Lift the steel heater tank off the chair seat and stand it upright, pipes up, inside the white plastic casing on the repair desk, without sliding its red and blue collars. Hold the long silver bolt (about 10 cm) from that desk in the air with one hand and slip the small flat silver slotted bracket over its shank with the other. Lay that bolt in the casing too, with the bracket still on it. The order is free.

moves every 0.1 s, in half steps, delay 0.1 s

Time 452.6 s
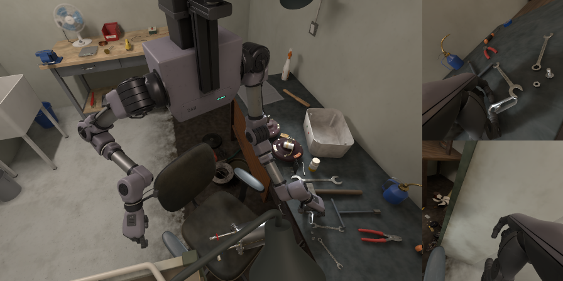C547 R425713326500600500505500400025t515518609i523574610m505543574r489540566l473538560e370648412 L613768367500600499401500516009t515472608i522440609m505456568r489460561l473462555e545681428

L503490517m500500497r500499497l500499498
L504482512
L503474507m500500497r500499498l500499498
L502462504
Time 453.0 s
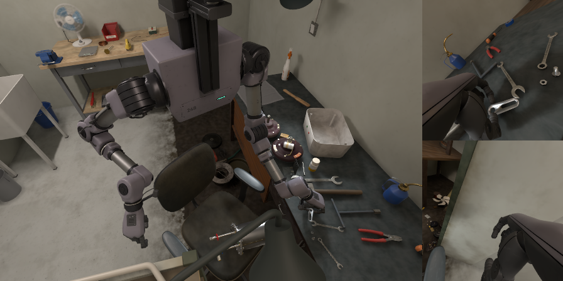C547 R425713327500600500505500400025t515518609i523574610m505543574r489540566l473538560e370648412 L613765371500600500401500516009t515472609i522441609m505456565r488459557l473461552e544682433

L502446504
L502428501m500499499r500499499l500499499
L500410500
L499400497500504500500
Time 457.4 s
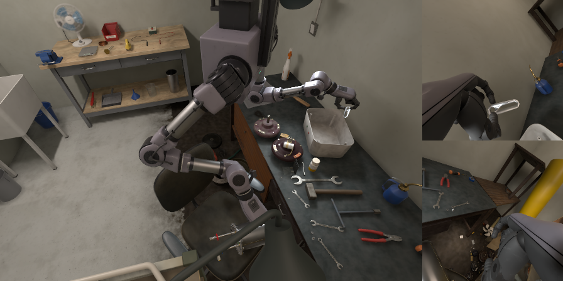C547 R540713343500600500565500424025t515518609i523574610m505543574r489540566l473538560e441648379 L670684476546588488421547541009t515472608i522440610m505455563r488457556l472460551e558683511

B506546583
B506545581
B506545580
B506543576
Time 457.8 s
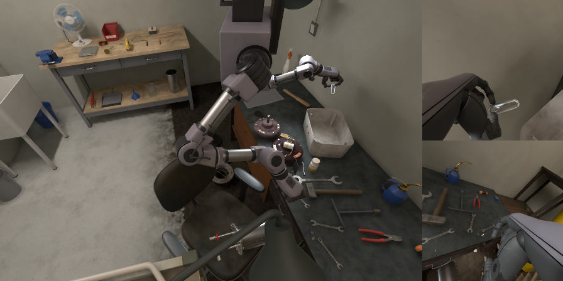C547 R581713372500600500583500445025t515518609i523574610m505543574r489540566l473538560e480648379 L670684536547588501413547517009t515472608i522441610m505455563r488457556l472460551e551683541

B506540572
B505537567
B505534562
B505532557
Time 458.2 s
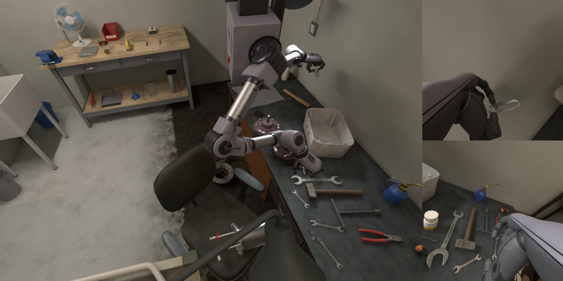C547 R606713401500600500593500463025t515518609i523574610m505543574r489540566l473538560e506648387 L659684579546588511411547499009t515472608i522441610m505455563r488457556l472460551e542683560

B505528550
B504525545
B503520536
B503516529
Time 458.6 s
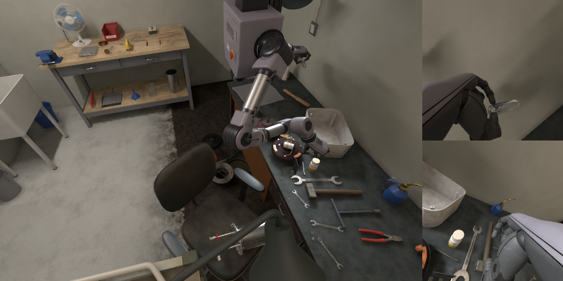C547 R618713422500600500597500476025t515518609i523574610m505543574r489540566l473538560e521648394 L647684605544588517412547487009t515472608i522441610m505455563r488457556l472460551e534683571

B502512522
B502508515
hold
hold
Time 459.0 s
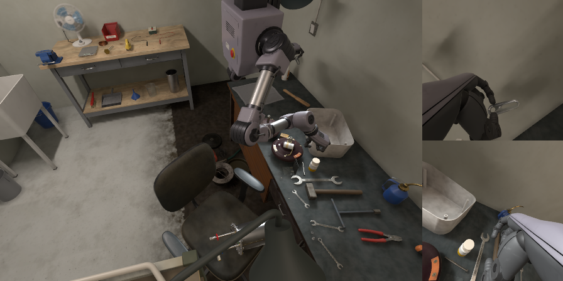C547 R622713430500600500598500480025t515518609i523574610m505543574r489540566l473538560e526648397 L642684614543588519413547483009t515472608i522441610m505455563r488457556l472460551e531683574

hold
hold
hold
hold
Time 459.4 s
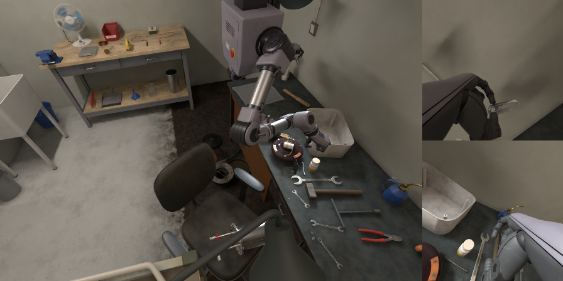C547 R622713429500600500598500480025t515518609i523574610m505543574r489540566l473538560e526648397 L642684613543588519413546483009t515472608i522441610m505455563r488457556l472460551e531683574

R499524497t500502500i500499500
R499550497t500504499i500497499
R497574498t500511498i499491497m500500498r500500498l500500498
R497586498t500503500i500498500m500500499r500499500l500501500
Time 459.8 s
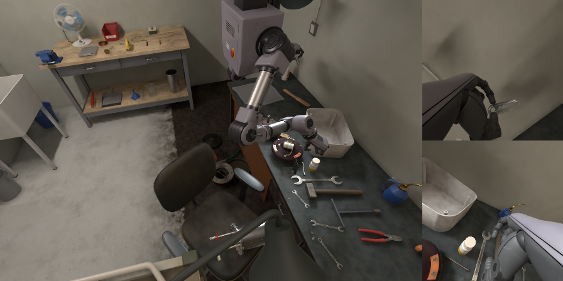C547 R622722428500600500598500480019t515523608i523571608m505544574r489540566l473538559e523654405 L642684614543588519413546483009t515472608i522441610m505455563r488457556l472460551e531683574

R496594495t500502500i500497501m500500501l500500501
R498594496t500499501i500497502m500500501r500500501l500500501
R498588496
R498584496t500502500i500495500
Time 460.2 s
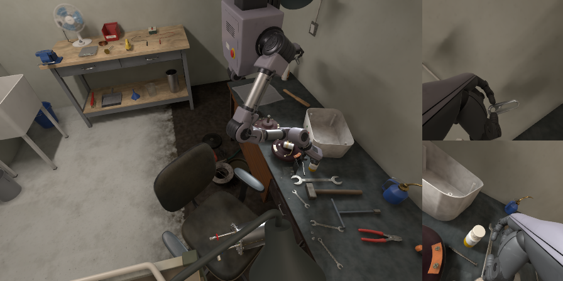C547 R621742427500600500598500480015t515525608i523566610m505543574r489540566l473538560e523663418 L642684613543588519413546483009t515472608i522441610m505455563r488457556l472460551e531683574

R498566496t500504500
R498546496t500504500
R499524497t500502499i500497499
Rt501507497i500492496m500500497r500500497l500500498
